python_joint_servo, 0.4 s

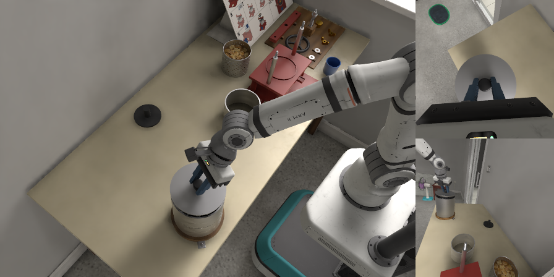R joints -45 12 112 -161 -34 -37, 415 406 1000, 16 41 -90, 93 -37 -1, 27. Torso joints 423. Camera 170 702 1879, 31 -41 -86, -76 -65 4
arm.servo_j([-0.778, 0.209, 1.953, -2.810, -0.588, -0.654])
arm.gripper.move(0.027)
torso.move(0.423)

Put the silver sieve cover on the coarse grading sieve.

arm.servo_j([-0.780, 0.215, 1.970, -2.806, -0.564, -0.652])
arm.gripper.move(0.000)
